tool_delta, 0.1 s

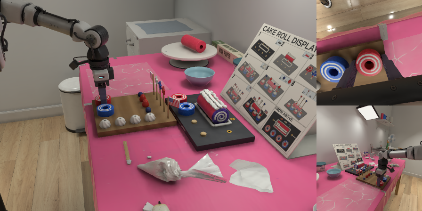R -203 485 993, 0 100 0, -26 0 97, 55. Base. Camera 1280, -1 46 89, 100 1 0

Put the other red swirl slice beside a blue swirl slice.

R500500500500500500498 B500500500
